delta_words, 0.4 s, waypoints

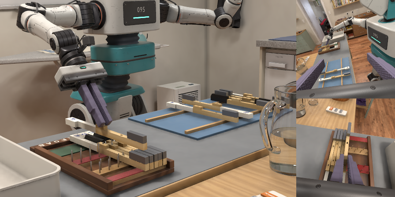R -122 307 1136, 44 74 -50, -76 0 -65, 11. L 290 -43 1947, -68 38 -62, -63 13 77, 128. Base. Camera 423, -1 22 98, 100 3 0

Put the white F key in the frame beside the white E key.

R left 9 down 9 near 13 tipaway 0 close 11 L right 0
